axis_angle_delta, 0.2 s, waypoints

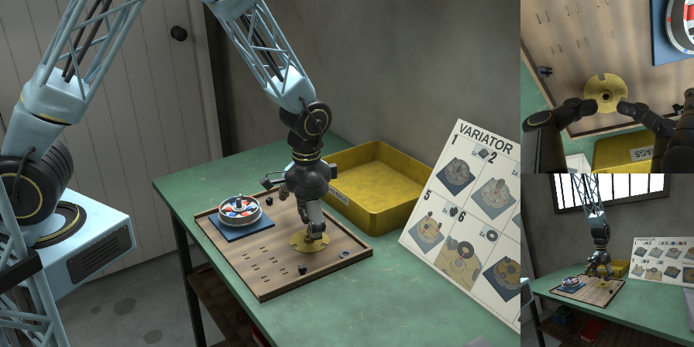R 500 -307 47, 1 3 -100, 65 76 3, 29, tips 0 -27 158, 30 124 157, 0 25 160, -30 125 157. Camera -338 -911 759, 66 58 -48, 62 -78 -9

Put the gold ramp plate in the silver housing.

position: -0.1 0.0 -0.8; rotation: -0.55 -0.04 0.84 0.2; gripper: 2.9; thumb: 0.0 0.0 0.0; index: 0.0 0.0 0.0; middle: 0.0 0.0 0.0; ring: 0.0 0.0 0.0
